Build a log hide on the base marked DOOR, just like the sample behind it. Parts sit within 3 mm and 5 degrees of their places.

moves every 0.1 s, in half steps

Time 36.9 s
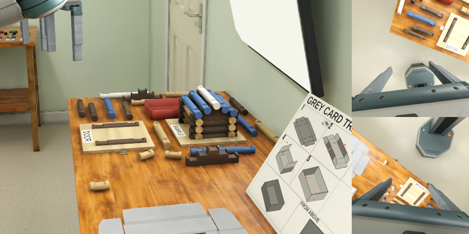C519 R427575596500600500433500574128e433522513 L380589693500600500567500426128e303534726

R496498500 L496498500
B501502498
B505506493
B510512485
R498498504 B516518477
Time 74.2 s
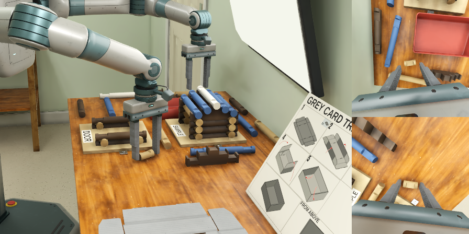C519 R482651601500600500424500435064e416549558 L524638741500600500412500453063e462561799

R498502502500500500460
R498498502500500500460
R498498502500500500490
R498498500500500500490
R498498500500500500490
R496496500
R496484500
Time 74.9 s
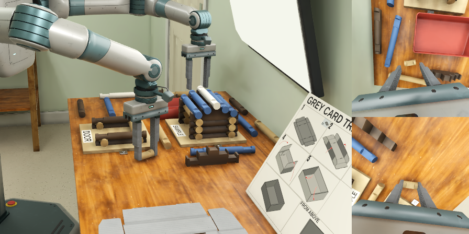C519 R482651601500600500424500435047e417549558 L524638741500600500412500453063e462561799

R492470503500494498500
R473456514500476498500
R448446528500454500500e479468487
R421438544500428500500e471458484
R401434553500410502500
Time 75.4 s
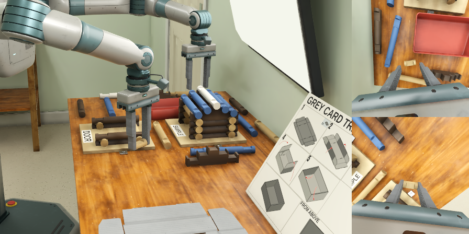C519 R475643605501600500441501420047e412543555 L524638741500600500412500453063e462561799

R388440564500400502500
R386454566500398502500
R396476563500408502500
R412494554500422502500
R435506539500444502500e504500504
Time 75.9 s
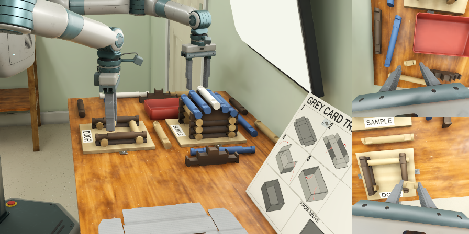C519 R454634618501600500506500400047e407539552 L524638741500600500412500453063e462561799

R456512525500462502500
R477510512500480502500
hold
hold
hold
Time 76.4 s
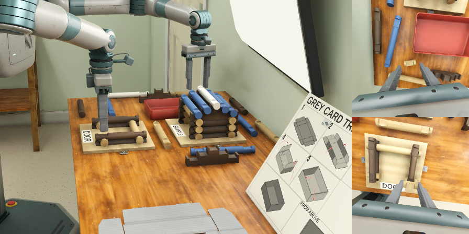C519 R448636621500600500523500403047e408539552 L524638741500600500412500453063e462562799

hold
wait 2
R500508500 L498518502
R500518500 L498540502500502498500
R500526500 L498558502
R500526500 L498560502
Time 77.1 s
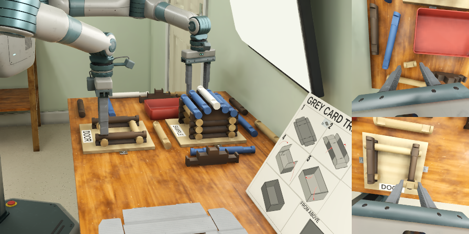C519 R448639621500600500523500403047e408540552 L524644742500600500411500454063e462564799

R498522500 L498550502
R498516500500500498500 L498536502500500500500e503518490
L498520500e505508490
R498502500500498498511 L498508500500500500460
R496500500500500500500 L498502498500500500460
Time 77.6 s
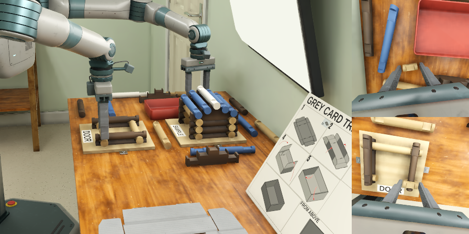C519 R448642621501600500523500403058e409543552 L524651742500600500411500454050e462568799

R498496500 L500498498500500500460
R498492500 L500496498500500500490
R500490500e504490504 L498498500500500500490
R498480500 L498498500500500500490
R500470502500498500500 L498496500
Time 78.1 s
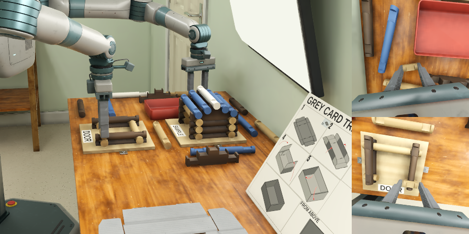C519 R448640621500600500523500403058e409541552 L525651742500600500411500454047e462567798

R506458506500490500500 L496484500
R519452511500478500482 L490468497500498500500
R542462523500456500500 L465446488500490500500
R565476536500434500500 L434432477500478502500
R583494546498412500500e568502559 L402430453500466502500
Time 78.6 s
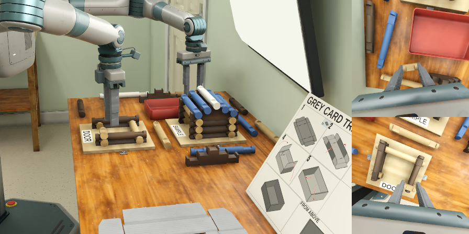C519 R456633625500600500549500413040e412538556 L518642739500600500415500447047e461564801

R598504553500398500500e577510571 L383438428500456504500
R602512557500392500500e580518577 L377454404500450504500
R606514559500390498500e576526577 L378470386500448504500
R604514557500390498500e572532579 L381482376498448502500
R600514555500394498500e566534578 L381488370498448502500
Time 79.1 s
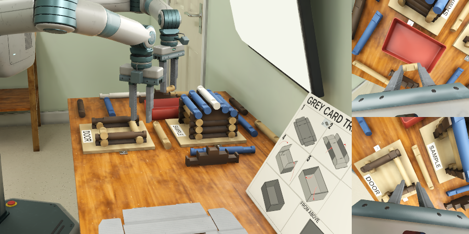C519 R478636637499600500596500473040e427541571 L494635718500600500439500421047e462559798

R588512548500406498500e555532570 L383490370498446502500
R573510541500422498500 L382492368498446502500
R552506528502444498500 L383494370498446500500
R533504518502462498500 L383494370498446500500
R517500509500480498500 L383494370498448500500e525496372
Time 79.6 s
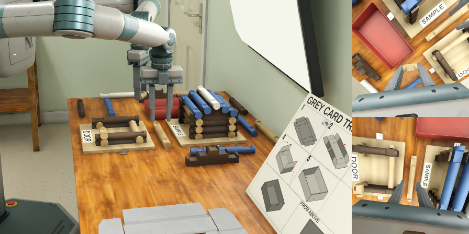C519 R492638644499600500598500521040e436546583 L469633690500600499475500403047e469558778

L383496370500448502500
L385498372500448500500
L389500377500448500500
L400506391498452500500
L413512410498460500500
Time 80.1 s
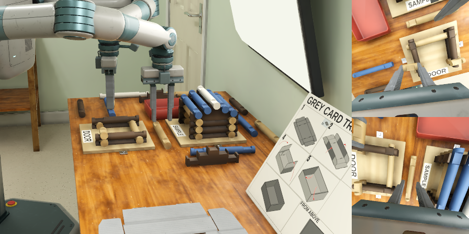C519 R492638644500600500597500523040e437547584 L446634665500600500512500401047e472557747

L437514436498472500500
L457512459500482500500
L479506479500490500500
L489502493
L496500500498498500500
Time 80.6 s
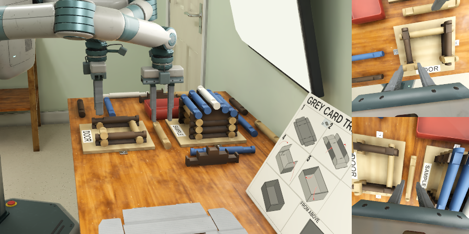C519 R492638644500600500597500523040e437547584 L439636657501600500523500403047e470559735

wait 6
L500498502
hold
hold
hold
L496502502
L496506500
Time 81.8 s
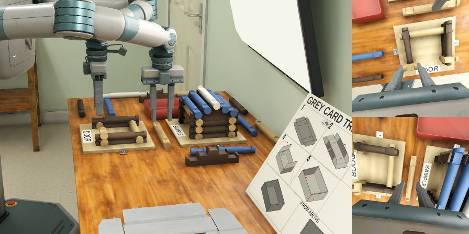C519 R492638644500600500597500523040e437547584 L439636657500600500523500403047e470560736

L494512500
L496518500
L496522502
L498524502
L498518502
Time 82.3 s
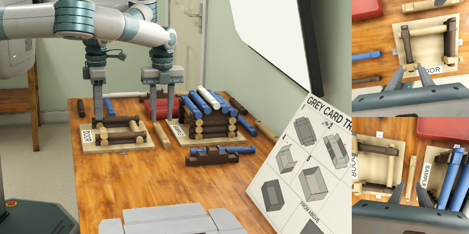C519 R492638644500600500597500523040e437547584 L439641657500600500523500403047e470562735

L498514502
hold
L498502502500500500511
hold
R498502502 L500496500
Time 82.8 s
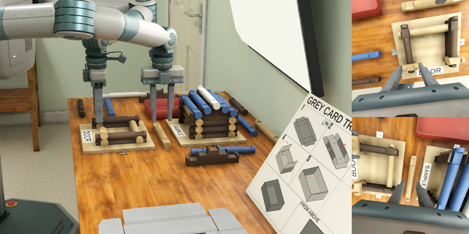C519 R492638644500600500597500523040e437547584 L439642657500600500523500403058e470564735

R498520502 L498494500
R498540502 L498490500
R498556500 L498484502
R498558502 L500476502
R498550502 L502462506500498500500
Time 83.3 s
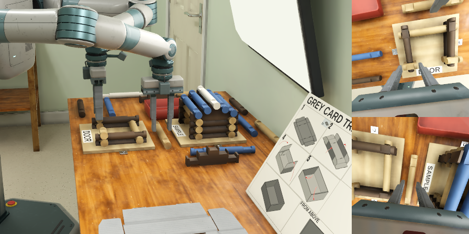C519 R492647644500600500597500523040e438552584 L439639657500600500523500403058e470562735

R498538502 L507452512500494500479
R498522500 L524454528500484500500
R498508500500500498460 L541462547500474500500
R498500500 L563468570500460500500
R498498500500500500500 L576470585500452500500
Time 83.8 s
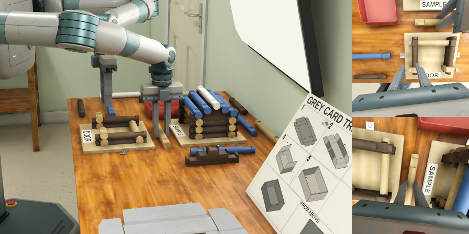C519 R492651644501600500597499523023e438555584 L447631665500600500539500408037e471557744

L585470594500446500500e502482616
L589470598500444500500e496480615
L589470598500444500500e490478611
R498496500 L591470598500444500500
R498486500 L591470598500444500500
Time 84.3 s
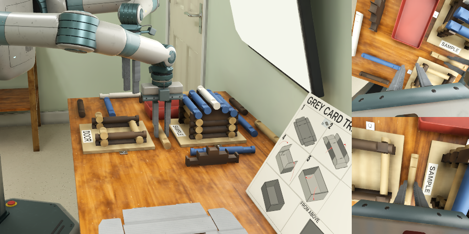C519 R492651644500600500597500523023e438556584 L466625686500600499573500431037e470553768

R496470500e500482502 L591468598502444500500
R480444505e494462494 L589470598502444500500
R459424509 L589470596502444500500
R439420510 L589472598500444498500
R426426509 L589470598500444498500
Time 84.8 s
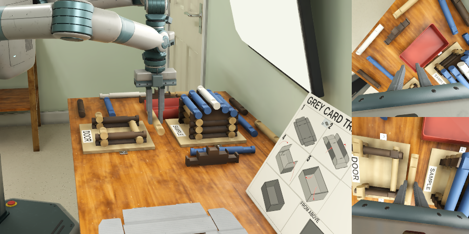C519 R485639645501600500597499523023e435548581 L486619706500600499594500467037e466550787

R418454506 L591470598500444498500
R416480504 L589470596502444500500
R430502499 L587472592502446500500
R450508498 L580474585502450500500
R472506498 L567476571500456498500
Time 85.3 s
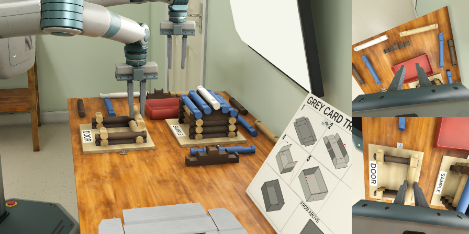C519 R471636645501600500597499523023e431543575 L505613726499600500600501506037e461549799

L554480558500464498500e493490513
L537486542500476498500
L524490528502484498500
L513494513
hold
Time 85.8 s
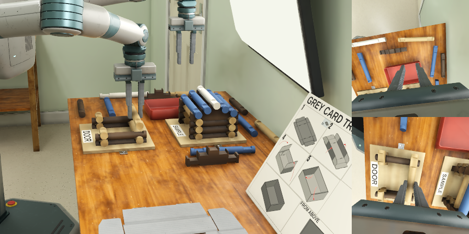C519 R471636646500600500597500523023e430544575 L512611733500600500598500521037e460547801

hold
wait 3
L496496498
L496496496
hold
hold
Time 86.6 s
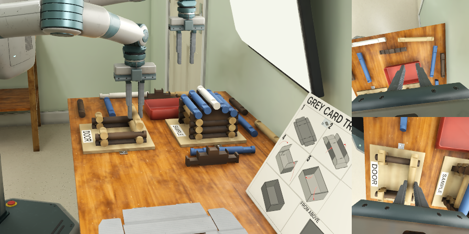C519 R471636646500600500597500523023e430544575 L512611733500600500598500521037e460547801

hold
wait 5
R498508498 L510504497500500498500
R496518498e504508504 L526514494502500496500
R496528498 L555530488501500490500
R498528498 L583546480503500484500
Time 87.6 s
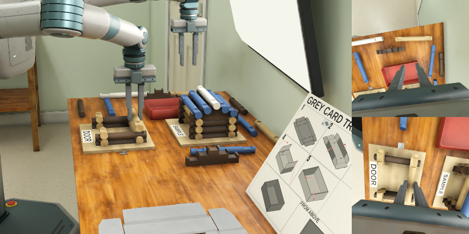C519 R470639645500600500597500523023e431544575 L516613732502600500598498521037e461548799

R498524498 L613560476505500480500
R498516500 L632572471506500476500e538536411
L642576468506500474500
R498502500500500500511 L640574468506500472500
R498498500 L624566473506500474500
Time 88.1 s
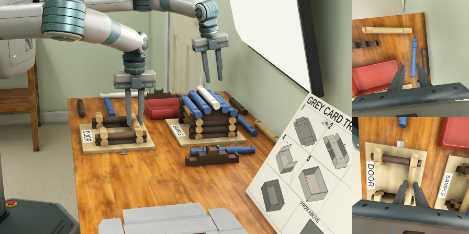C519 R470642645500600500597500523034e431546575 L543628726517598504596482521037e468556781

R498496500 L607556478504500476500
R498492500 L577540485503500482500
R498490500 L551524490501500486500
R498482500 L526510496501500492500
R496474500 L510504499
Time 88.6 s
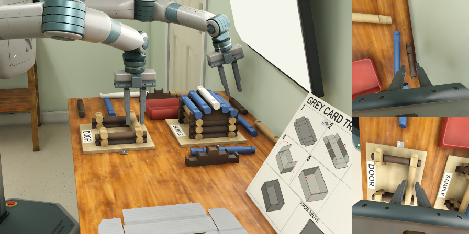C519 R470641645500600500597500523034e431546575 L559637723528596506594471521037e471563769

R492460505
R485452511500498500506
R468452526
R447458544500500500500
R424462563e510466527
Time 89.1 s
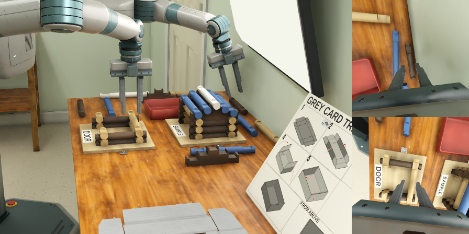C519 R466632649500600500597500523040e430540576 L560637723529596506593471521037e471563768

R407464579e517464541
R398464585e522462553
R394464590e524462558
R392464588e525460568
R392464588
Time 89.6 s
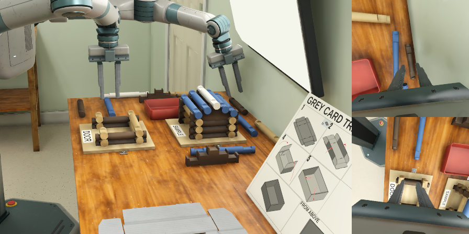C519 R446625667501600500597499523040e434531587 L560637723529596506593470521037e471564768

R392464588
R392464590
R394464590
R394466590e518456611
R396466585
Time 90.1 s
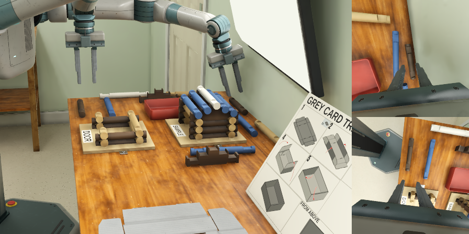C519 R423618685501600499597499523040e440522608 L560637723529596506593471521037e471564768

R401468579
R417472568
R432478555
R451484540
R466488524
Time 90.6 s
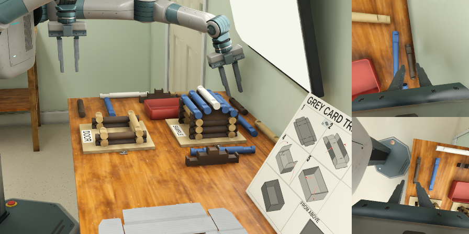C519 R407612700501600499597499523040e440514629 L560637723529596506593471521037e471564768

hold
R490496505 L498496498
hold
hold
hold
hold
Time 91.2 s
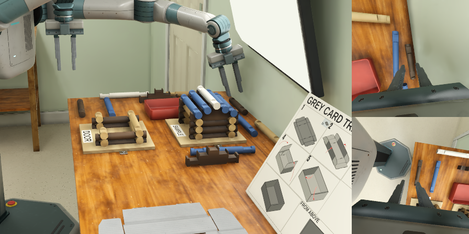C519 R405611702500600500597500523040e440514632 L560637723529596506593471521037e471564768

hold
R498500496
hold
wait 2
R498498498 L504518502
L512538503500502500500e502526474
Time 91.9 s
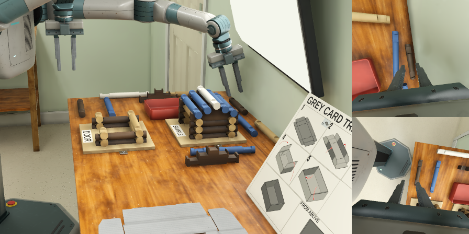C519 R405612701500600500597500523040e440514631 L560637723529596506593470521037e471564768

L516556503e503534464
L518558503
L514548501
L508536501
L504518502
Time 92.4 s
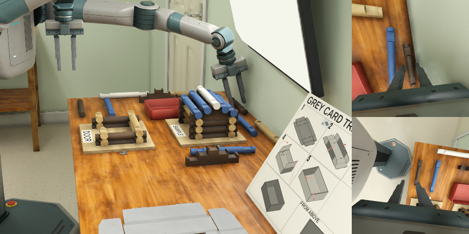C519 R405612701500600500597500523040e440514631 L564649724529596506594471520037e471570762

L500508500
hold
L498498498500500498463
hold
L496496500
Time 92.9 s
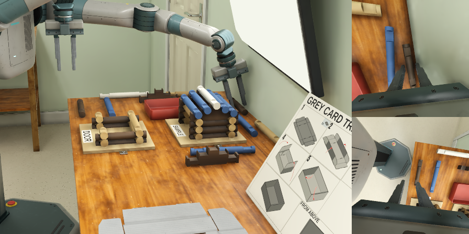C519 R405612701500600500597500523040e440514631 L564650724529595506593470520037e471571762

hold
hold
hold
L496494500
L494484498
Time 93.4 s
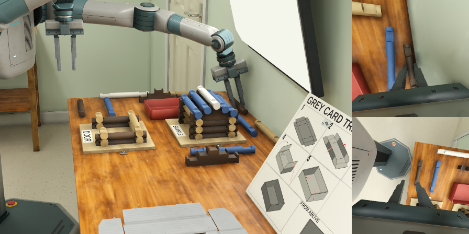C519 R405612701500600500597500523040e440514631 L564650724529595506593470520024e471571762

L486470495500504500500
L469448484500518500500
L446432472502534500500
L413428458502550502500e489452577
L386436446500558504500e484458581
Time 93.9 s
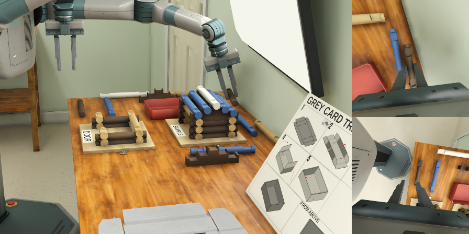C519 R405611701500600500597500523040e440514631 L554639719531595501595469500024e470565773

L362456442500562504500e483466577
L349474438500562506500e481478570
L343484439500562506500
L343486435500560506500
L345486431502560506500
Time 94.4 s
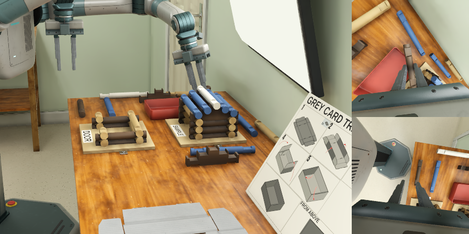C519 R405611701500600500597500523040e440514631 L523634706526596488587471459024e466559788

L348484424502558506500e498490504
L352486416502556504500e505486484
L355486410500552504500
L357488406500550504500
L359488404500550504500
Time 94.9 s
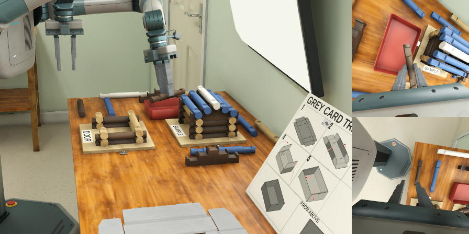C519 R405612701500600500597500523040e440514631 L493631689518596481565473429024e467556786

L361488401500550502500e517492435
L361490401500550502500
L363492403500548502500
L367496407500546502500
L384504418500540502500
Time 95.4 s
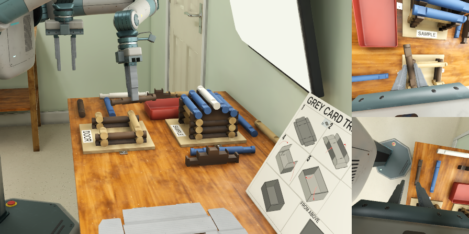C519 R405612701500600500597500523040e440514631 L465630669510597476536474410024e470555770

L403510433500534500500
L430514451500524500500
L454512469500516500500
L475508484e500500478
L487502493500504500500e502498494
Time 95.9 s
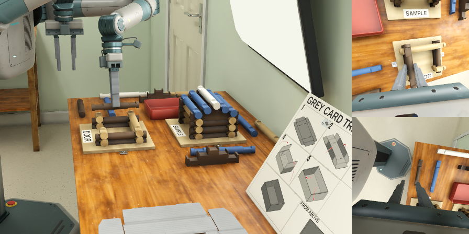C519 R405612701500600500597500523040e440514631 L453632660506597475523474406024e472557758

hold
hold
hold
hold
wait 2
L500508500
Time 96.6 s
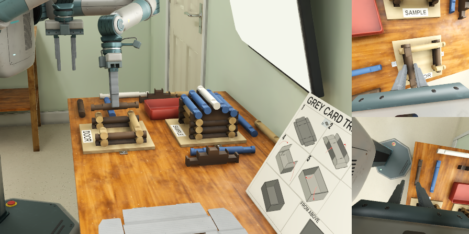C519 R405612701500600500597500523040e440513632 L453632660506597475522474406024e472556757

L500518502
L500526500
L498526500
L498522500
L498516500
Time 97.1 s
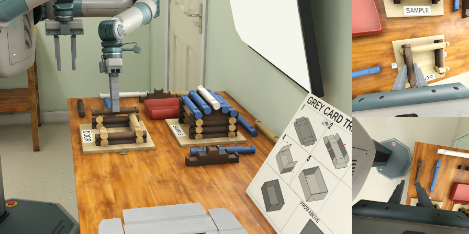C519 R405612701500600500597500523040e440513632 L453637660506597475522475406024e472560757

hold
L498502500500500500510
L498498500
hold
L498494500
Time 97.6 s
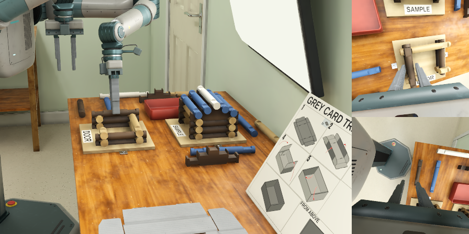C519 R405612701500600500597500523040e440513632 L453638660506597475522475406034e472561757

L498490500
L496484502
L496478504
L497468510
R498502500 L499460516500500500506
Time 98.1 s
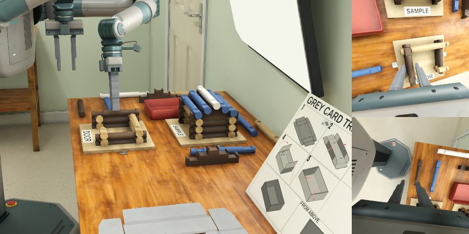C519 R405612701500600500597500523040e440513632 L453635661506597475522474406034e472558758

R504512504 L510464529502502500500
R511530507 L521476545
R523562516 L539490565504502502500e493490569
R536592524 L550500581506502502500e488492581
R540608527 L561504594508504501500e484492591
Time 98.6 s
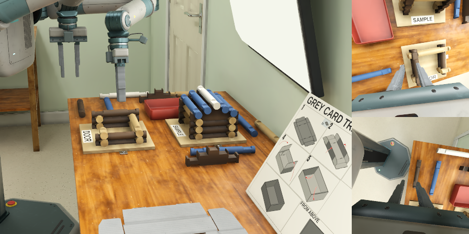C519 R408620703500600500597500523040e443520635 L458630671505597477521476405040e471555769

R540606525 L565506602508504501500
R531580520 L567504604508504501500
R521556513 L568506606508504501500
R510530505 L567508604510504501500
R504512502 L569506603510504501500
